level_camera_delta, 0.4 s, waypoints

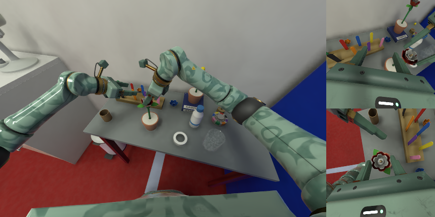R -71 348 356, -49 86 10, 21 0 98, 53. L -162 343 416, 62 56 55, 66 0 -75, 73. Base. Camera 584, 0 76 65, 100 0 0

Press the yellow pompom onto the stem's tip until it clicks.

R555453495501505502500 L500500500 B500500500
